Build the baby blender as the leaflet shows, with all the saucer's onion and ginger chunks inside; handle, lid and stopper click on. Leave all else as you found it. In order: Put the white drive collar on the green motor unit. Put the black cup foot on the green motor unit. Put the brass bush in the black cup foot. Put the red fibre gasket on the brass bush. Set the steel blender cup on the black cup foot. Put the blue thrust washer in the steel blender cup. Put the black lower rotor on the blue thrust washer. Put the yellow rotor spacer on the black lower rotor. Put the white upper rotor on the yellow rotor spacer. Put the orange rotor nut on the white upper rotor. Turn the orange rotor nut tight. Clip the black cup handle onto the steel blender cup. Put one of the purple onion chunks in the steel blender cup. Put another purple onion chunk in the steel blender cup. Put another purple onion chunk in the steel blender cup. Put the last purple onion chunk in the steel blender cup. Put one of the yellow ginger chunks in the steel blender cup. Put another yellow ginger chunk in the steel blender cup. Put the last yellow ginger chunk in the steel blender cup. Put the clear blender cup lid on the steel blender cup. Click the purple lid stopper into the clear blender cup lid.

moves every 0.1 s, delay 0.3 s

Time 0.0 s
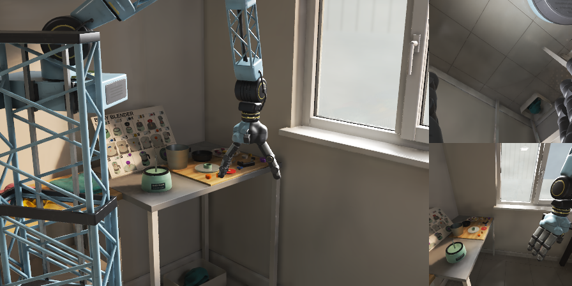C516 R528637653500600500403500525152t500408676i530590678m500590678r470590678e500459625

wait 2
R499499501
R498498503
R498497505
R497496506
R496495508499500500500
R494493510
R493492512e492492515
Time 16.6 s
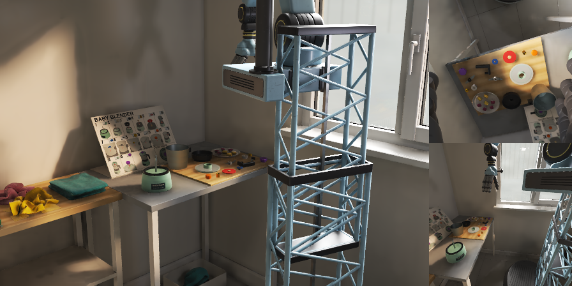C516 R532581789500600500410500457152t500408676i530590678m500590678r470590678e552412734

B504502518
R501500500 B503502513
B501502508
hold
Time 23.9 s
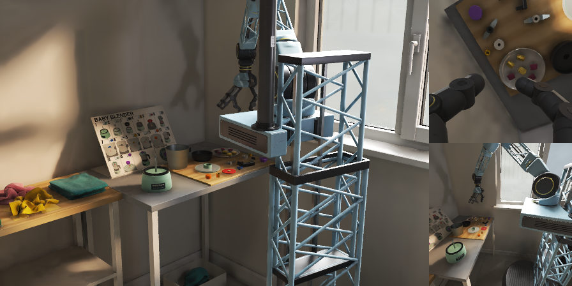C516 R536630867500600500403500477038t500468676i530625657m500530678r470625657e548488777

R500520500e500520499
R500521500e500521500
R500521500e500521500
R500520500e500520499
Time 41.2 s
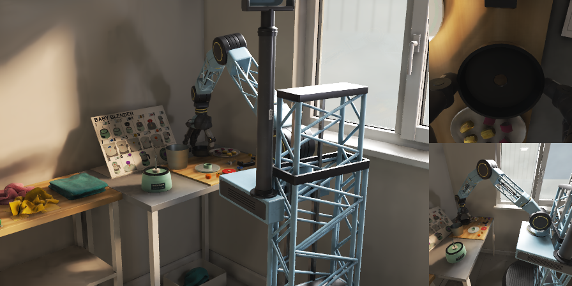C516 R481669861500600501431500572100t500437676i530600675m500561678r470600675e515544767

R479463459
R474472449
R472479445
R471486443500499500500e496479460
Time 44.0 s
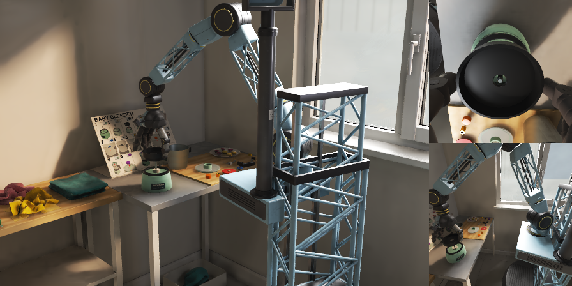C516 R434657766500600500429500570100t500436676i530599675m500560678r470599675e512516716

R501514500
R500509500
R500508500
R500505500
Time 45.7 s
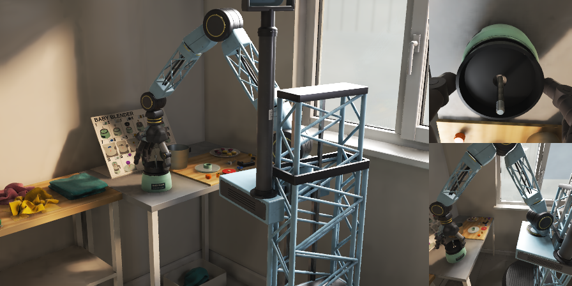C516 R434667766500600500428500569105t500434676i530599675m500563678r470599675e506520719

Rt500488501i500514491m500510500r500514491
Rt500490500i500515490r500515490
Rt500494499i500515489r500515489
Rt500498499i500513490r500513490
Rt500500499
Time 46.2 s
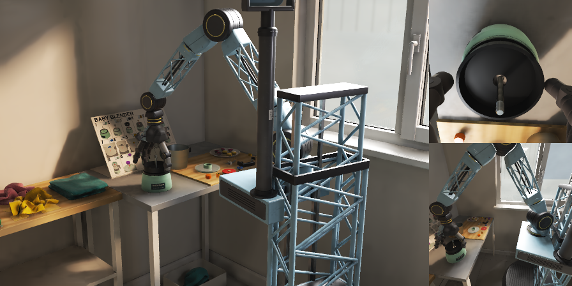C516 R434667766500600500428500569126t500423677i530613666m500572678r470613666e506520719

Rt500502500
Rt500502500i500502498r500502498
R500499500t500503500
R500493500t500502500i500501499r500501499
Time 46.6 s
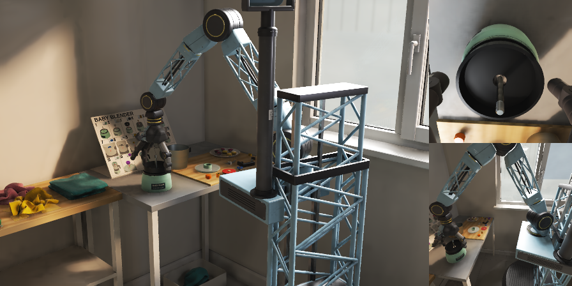C516 R434667766500600500428500569127t500422676i530623658m500573678r470623658e506520719

R500486500
R501477500
R501472500
R502477501500499500500
R506487503500498500500
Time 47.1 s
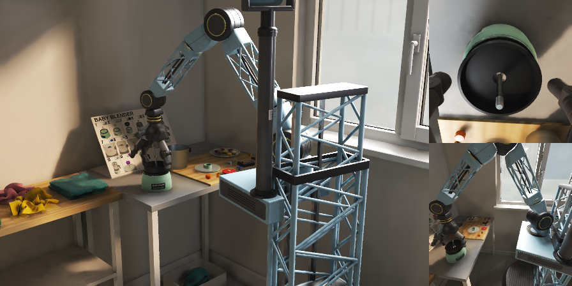C516 R434663765500600500428500569125t500424676i530624657m500573678r470624657e509518718

R517499508
R529506512500498500500
R542512517500494500500
R550516521500490500500
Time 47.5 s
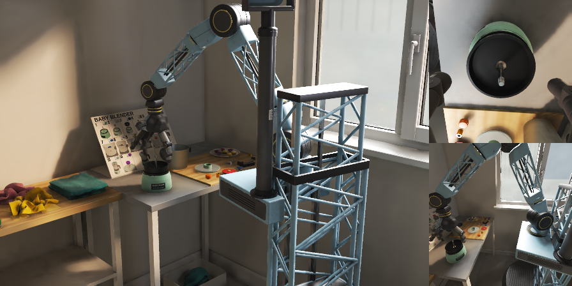C516 R438656767500600500427500568125t500424676i530625657m500573678r470625657e514515716

R555519523500488500500
R556520524500487499500
R556520523500488499500
R555520523500489500500
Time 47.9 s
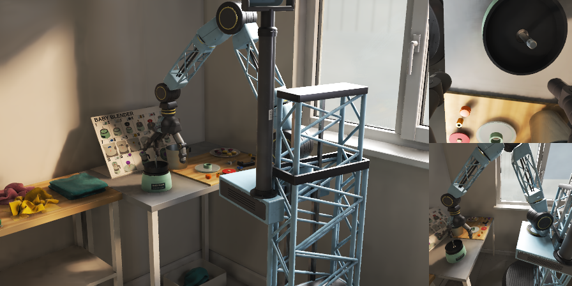C516 R458662776499600500419499558125t500424676i530625657m500573678r470625657e522513721

R555521523500489500500
R555521522500490499500t500501500m500499500
R549519520500491499500t500504500m500496500
R541516517500492499500t500508500m500492500
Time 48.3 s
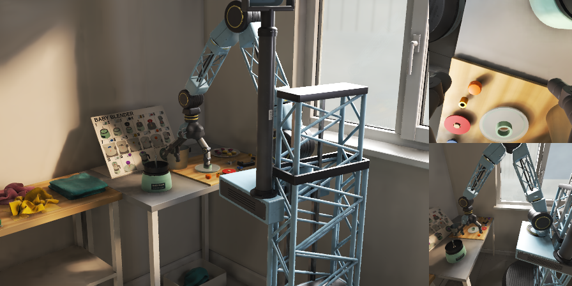C516 R478670784499600500411499545125t500424676i530625657m500573678r470625657e529513729

R529511512500495499500t500510500m500490500
R518507507500497500500t500509500m500489500
R508502503t500507500m500489500
Rt500506500m500489500
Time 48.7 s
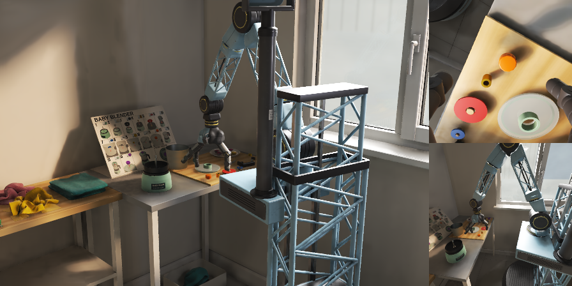C516 R498678793500600500405500533115t500429676i530625657m500568678r470624657e535515736

R500500501t500506500m500488500
Rt500507500m500488500
R500500500t500508500m500488500
Rt500509500m500489500
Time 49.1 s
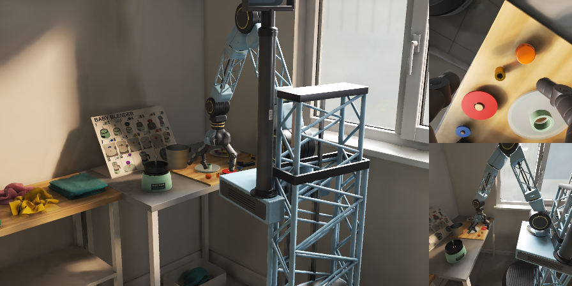C516 R501679794500600500405500531094t500437676i530625657m500554678r470624657e536515737

Rt500509500m500489500
Rt500509500m500488500
Rt500509500m500488500
Rt500511500m500488500
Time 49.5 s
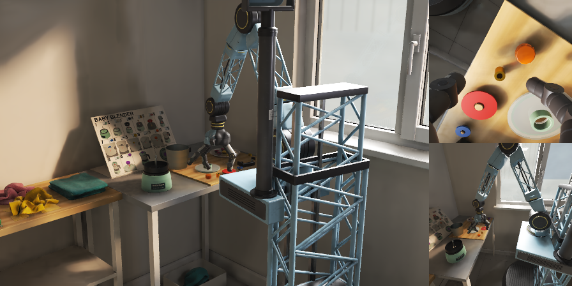C516 R501679794500600500405500531072t500445676i530625657m500541678r470624657e536515737

Rt500512500m500494500
Rt500512500m500494500
Rt500512500
Rt500512500
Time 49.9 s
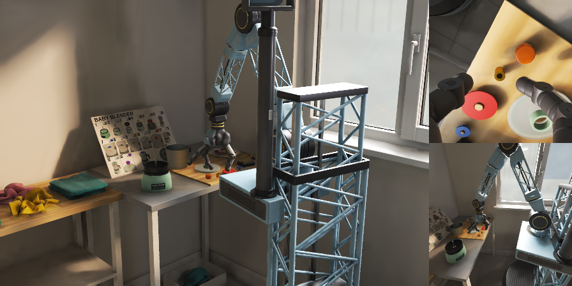C516 R501679794500600500405500531045t500458676i530625657m500526678r470624657e536515737

Rt500502499m500497499
Rt500504498i500497503m500493497r500497503
Rt500503500i500501500m500501500r500501500
Rt500505500m500502501
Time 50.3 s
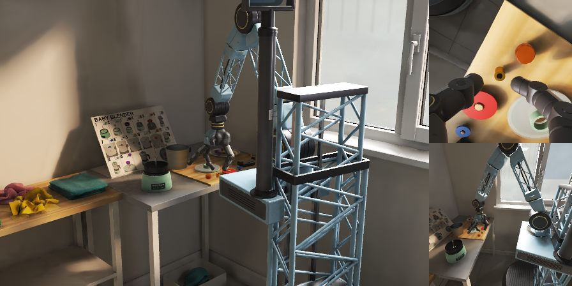C516 R501679794500600500405500531030t500470676i530625657m500523678r470624657e536515737

R500502501i500501499r500501499
R501505501t500501500m500499500
R501510501t500502500m500501500r500501499
R501515501i500502498
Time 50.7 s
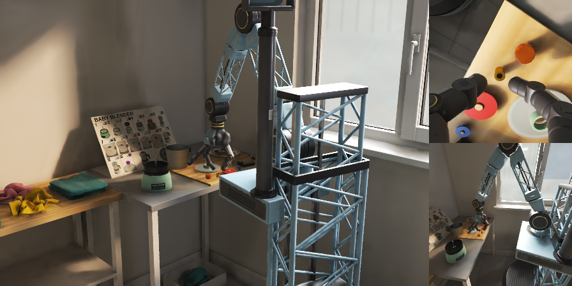C516 R501679794500600500405500531026t500473676i530624658m500522678r470624658e535515738

R500516501
R500511500
R500505499
hold
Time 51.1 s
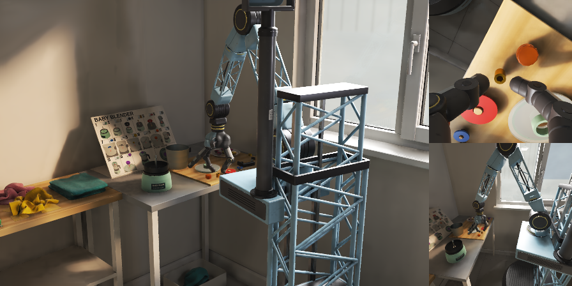C516 R501684794500600500405500531025t500474676i530623659m500523678r470623659e533517742

R500501500
Rt500501500i500502498m500498500
Rt500504500m500495500
Rm500495500
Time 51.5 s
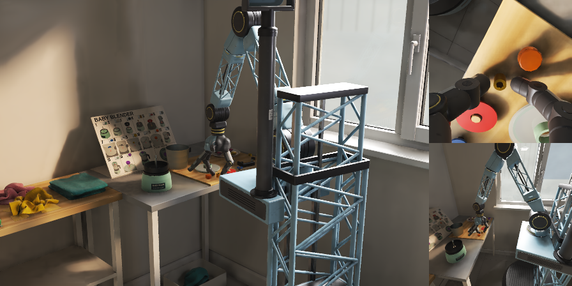C516 R501686794500600500405500531025t500475676i530623659m500523678r470623658e533518743

Rt500504500m500495500
Rt500504500m500495500
Rt500504500m500495500
Rt500504500m500495500
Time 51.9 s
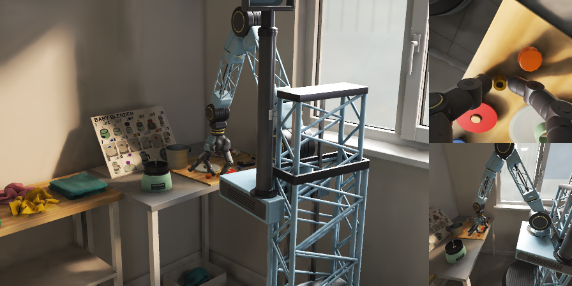C516 R501686794500600500405500531016t500479676i530622659m500518678r470623658e533518743

Rt500501499i500502498m500497498r500501499
Rt500502499i500499500m500495498r500498501
Ri500498502r500496503
Rt500504499i500498502m500494498r500496503
Ri500499500
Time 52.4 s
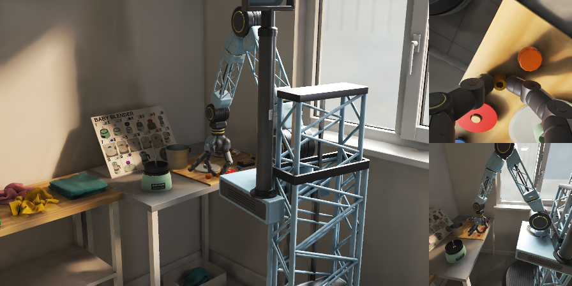C516 R501686794500600500405500531012t500480676i530621661m500516678r470622660e533518743

hold
R500499500i500499501r500503498
R500493500i500494504
R500485500
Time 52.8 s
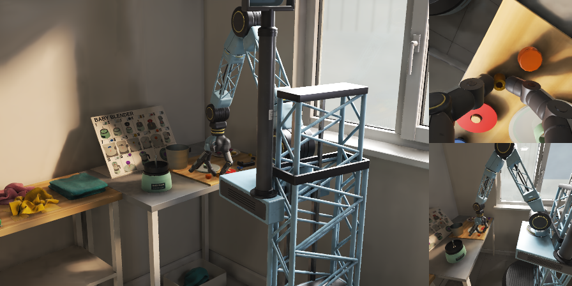C516 R501686794500600500405500531012t500480676i530617664m500515678r470613666e533518743

R500472500i500497502
R498461499i500498501
R487456495500501500500
R474457490
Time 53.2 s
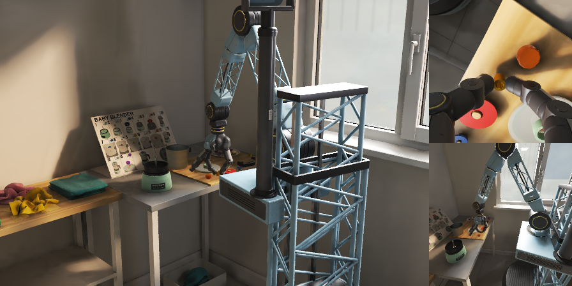C516 R501682794500600500405500531012t500480676i530611667m500515678r470616665e535515738

R460463484
R450468479500501499500
R444474477
R442477477
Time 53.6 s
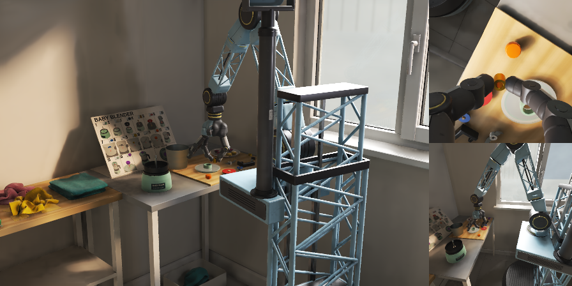C516 R494664791499600501405499532012t500480676i530610668m500515678r470616664e539509725

R443480477499501500500e482502490
R442481476
R440483475
R442485477500501501500
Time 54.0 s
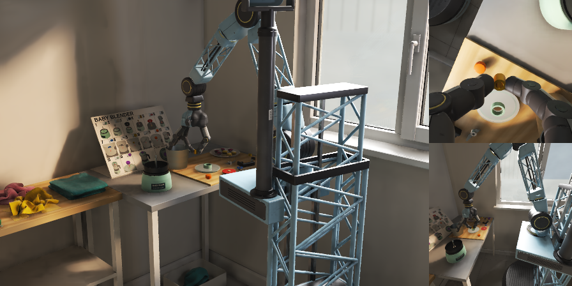C516 R467651780501600501406500533012t500480676i530610668m500515678r470616664e533509719

R448489479
R456494482
R471501488
R485506493
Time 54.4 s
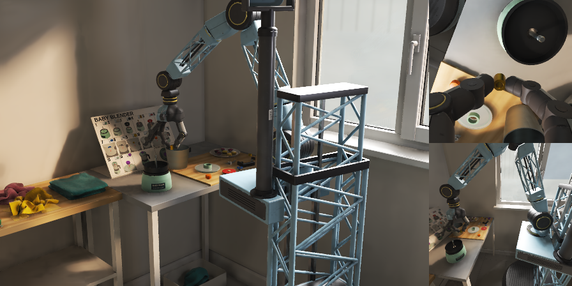C516 R445645771501600500406500534012t500480676i530610668m500515678r470616664e523512718

R495505498
hold
hold
hold
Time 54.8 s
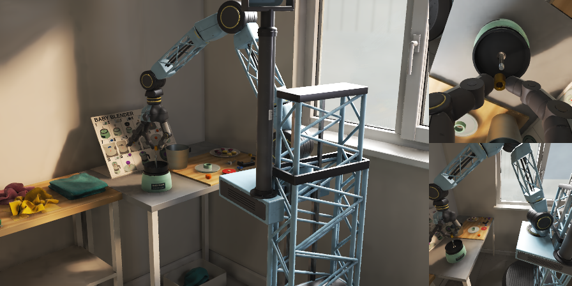C516 R434646767500600500406500535012t500480676i530610668m500515678r470616664e518514719

R500506498
R499512497
R499514497
R500514499
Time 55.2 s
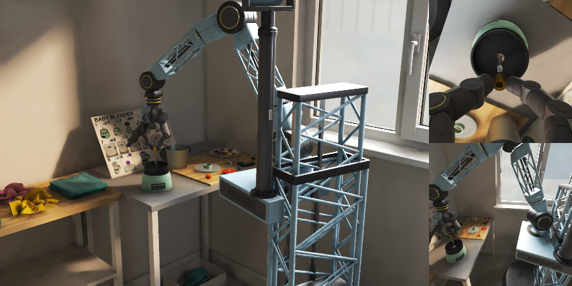C516 R434646767500600500406500534012t500480676i530610668m500515678r470616664e518514719

R501519500
R500526500
R500529500
R501527500
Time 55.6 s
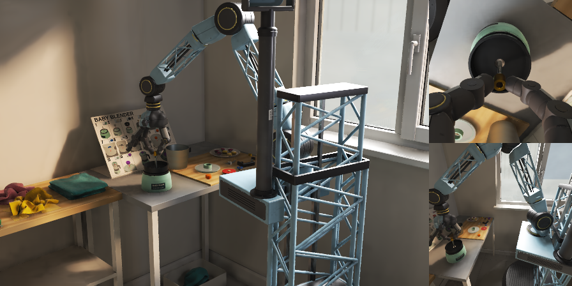C516 R434653766500600500406500534012t500480676i530610668m500515678r470616664e515516721

R501520500
R500512500
R500505500
hold
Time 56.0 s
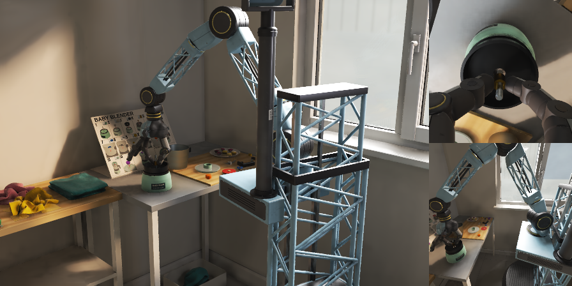C516 R434665766500600500406500534012t500480676i530610668m500515678r470616664e510519724

hold
R500500500
hold
hold
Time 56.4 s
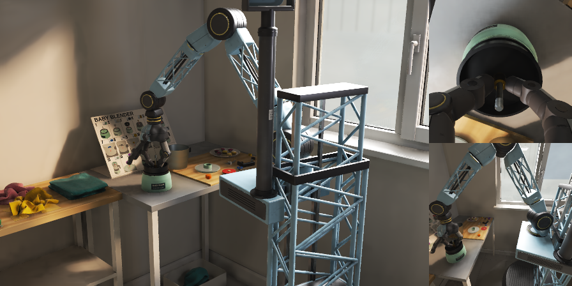C516 R434666766500600500406500534011t500480676i530610668m500515678r470616664e510520724

hold
Rt500502499m500497499
Rt500501500m500499500
Rt500499500m500501500
hold
Rt500499500m500501500
Rt500498500m500501500
Rt500498500m500502500
Rt500498500
Rt500498500m500502500
R501498500
R501495500
R500493500t500501500i500505497m500501500r500503498
R500493500i500509493r500505495
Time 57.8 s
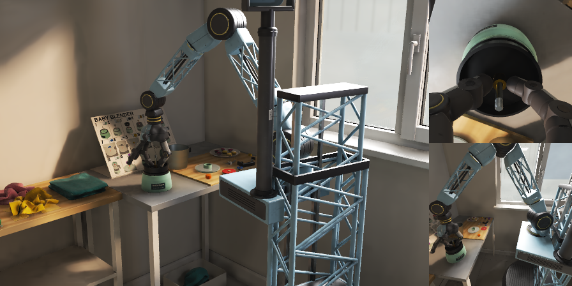C516 R434666766500600500406500534018t500477676i530610668m500519678r470616664e510520724

Ri500511492r500506494
Ri500509493r500506495
Ri500507494m500498500r500505496
Rt500504500m500495500
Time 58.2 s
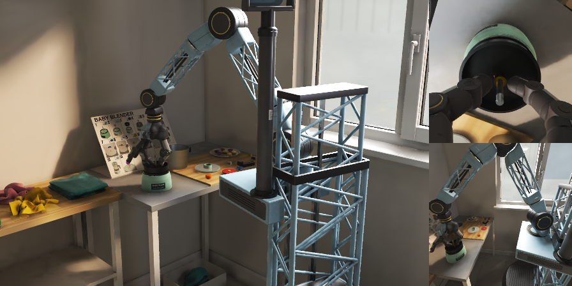C516 R434663766500600500406500534018t500478676i530618662m500519678r470619661e511519723

Ri500502498m500495500
Rt500505500m500496500r500501499
Rt500501500m500498499
Rt500503499i500498502m500493498r500501499
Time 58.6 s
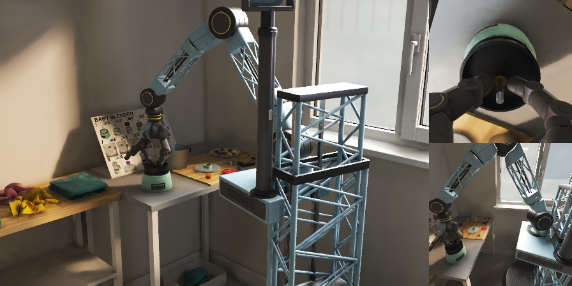C516 R434663766500600500406500534014t500479676i530624657m500517678r470623658e511519723

Rt500505498i500495505m500490496r500498502
R500502500t500504499i500493506m500492498r500496503
R500505500i500492506m500494498r500496503
R501508500t500503499i500495504r500497502
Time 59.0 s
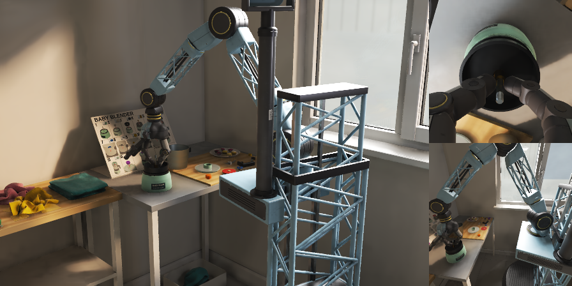C516 R434663766500600500406500534006t500483675i530624657m500513678r470622659e511519723

R501512500i500494504
R501513499i500494504
R501513499i500495503r500504497
R501514500
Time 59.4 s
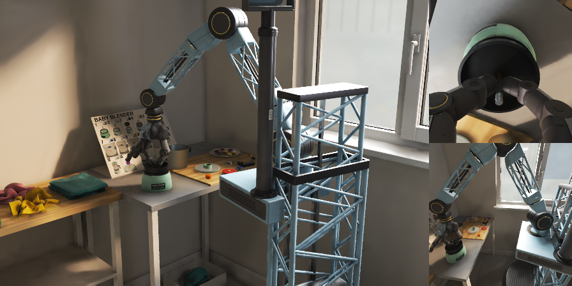C516 R434665766500600500406499534004t500483675i530616664m500511677r470612667e510519724

hold
hold
hold
R500505500
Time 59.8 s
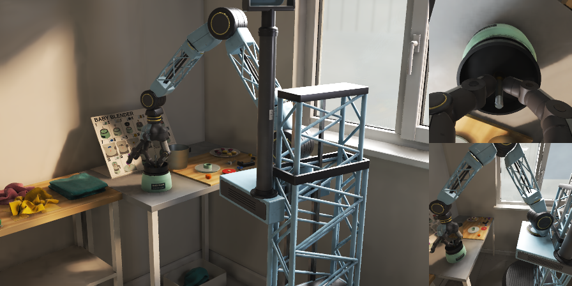C516 R434665766499600501406499534006t500483675i530610667m500512676r470613666e510519724

R500501500t500506499i500498501m500489497r500501499
R500497500t500507498i500496503m500488496
R501494499t500506498m500491497r500500499
R501495499t500502499i500501500m500497499r500502499
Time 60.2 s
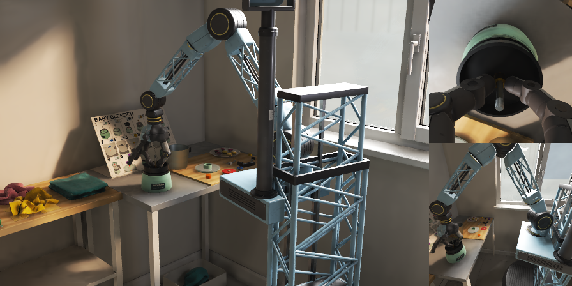C516 R434666766500600500406500534010t500481675i530610668m500515678r470614666e510520724

Rt500499500i500503498m500501500
R500500500
Rt500497500m500502499
Rt500497500
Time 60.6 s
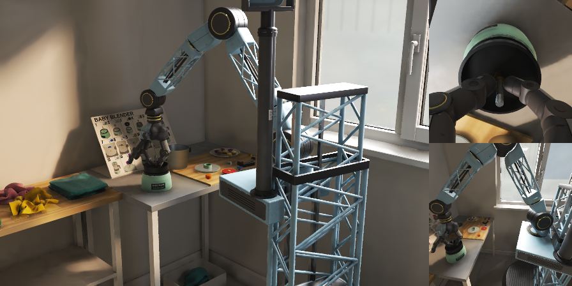C516 R434664765500600500406500534008t500483675i530608669m500514678r470612668e511519724

Rt500496500m500503500
Rt500498500i500503498m500504500r500503498
Ri500508494r500506495
Rt500499500i500511492r500508494
Ri500510492
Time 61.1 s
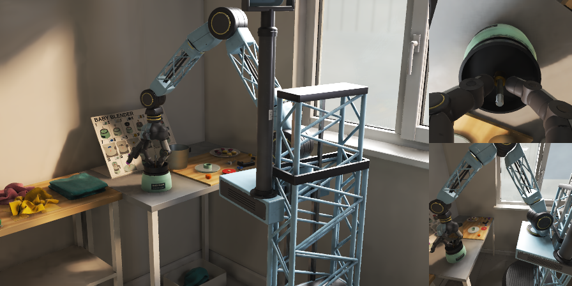C516 R434664765500600500406500534015t500479675i530611668m500517678r470614666e511519724

Ri500507495r500505495
Ri500504497r500504496
hold
R500498500
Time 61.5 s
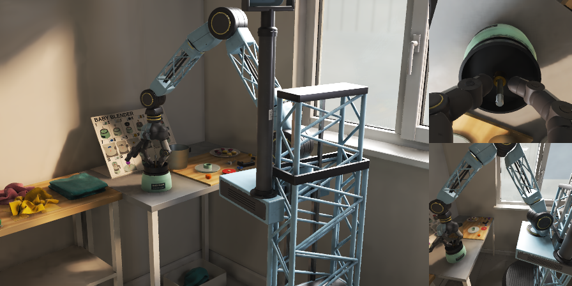C516 R434664766500600500406500534019t500478675i530622659m500520678r470621660e511519724

R500497500t500501500m500499500r500501499
R500497500t500504500m500496500
Ri500501499
Rm500496500
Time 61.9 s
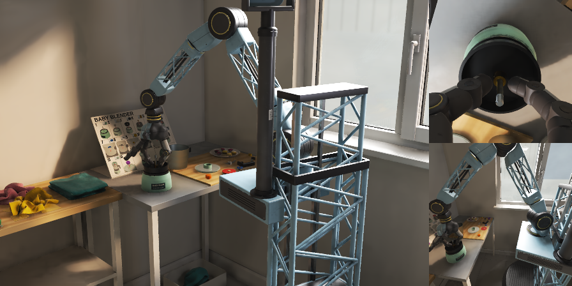C516 R434664766500600500406500534019t500477675i530624658m500520678r470624657e511519723

Rt500504500m500496500
Rt500500501i500501499m500499500
Rt500503499i500499500m500495498r500498502
Rt500501500i500501498m500499500r500501500
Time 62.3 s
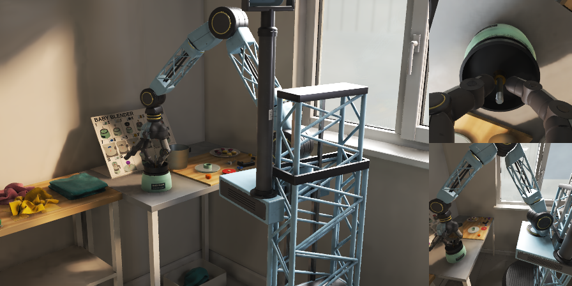C516 R434663765500600500406500534011t500481675i530623658m500516678r470624657e511519723

Rt500502499i500502498m500498499r500500501
Rt500505499i500502498m500493498r500496504
Rt500508497i500498502m500488495r500493506
Rt500508497i500494505m500488495r500490508
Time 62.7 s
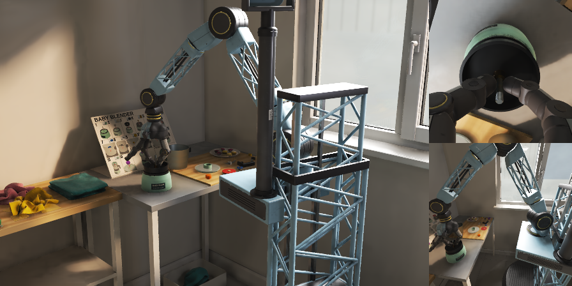C516 R434663766500600500406500534007t500483675i530620662m500513677r470625657e511519723

R501500500t500508497i500493505m500488495r500491507
R501504500i500493505r500492506
R501508500i500494504r500492505
R500511500i500494504r500492505
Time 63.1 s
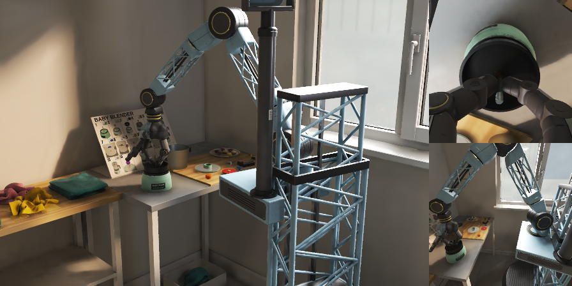C516 R434664766500600500406500534003t500485675i530615666m500511677r470615665e511519723

R501515500i500494504m500489496r500493504
R501518500i500495503r500493504
R501520500t500507498m500492498r500494503
R501521500t500503499i500500499m500497501r500497501
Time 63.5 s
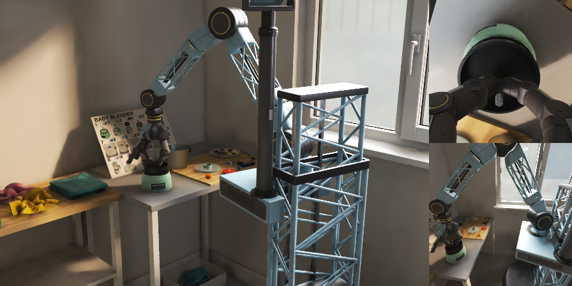C516 R434665766499600501406499534002t500484675i530607671m500509675r470606671e510519724

Rt500503500i500503498r500502499
Ri500503498r500506497
Ri500503498m500498502r500507496
R502519499
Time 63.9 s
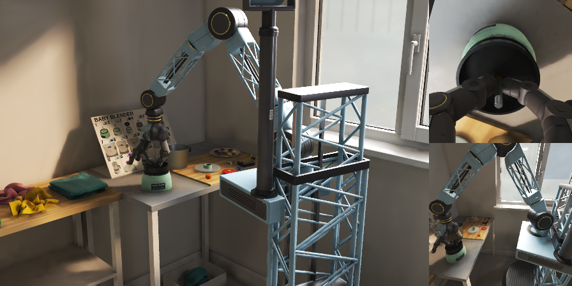C516 R434665766499600501406499534003t500483674i530605671m500509673r470601673e510519724

R502514499i500503498r500504497
R502508499
R502503500
R501499500r500501499
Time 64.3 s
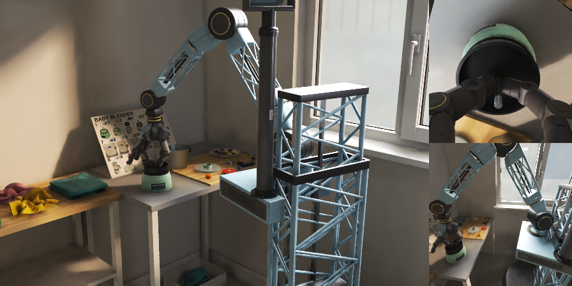C516 R434665766499600501406499534004t500482675i530608670m500510674r470608669e510519724

R501499500t500501499i500505497m500501501r500505497
Rt500494500i500511492m500509502r500511493
Rt500490501i500514489m500513502r500514490
Rt500490501m500513502r500510492
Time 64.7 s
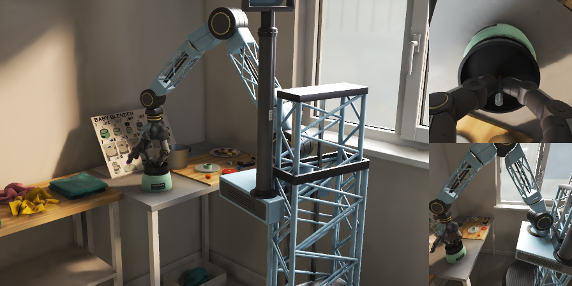C516 R434664766500600500406500534005t500483675i530612667m500512676r470612667e511519724

Rm500508501
Rr500502498
hold
Rr500502498
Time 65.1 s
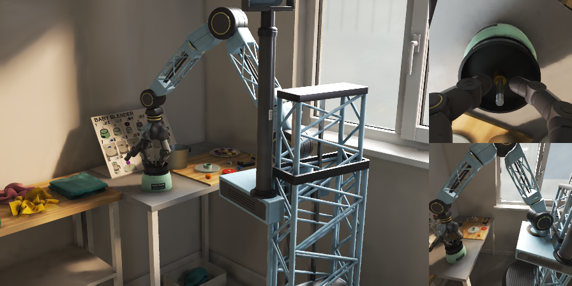C516 R434664766500600500406500534026t500474676i530624658m500524678r470623659e511519724

Rr500503497
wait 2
R500493500t500497500m500503500
R500485500t500494500m500506500
R500474500500502500500t500491500m500509500
R501469500500504500500t500492500m500508500
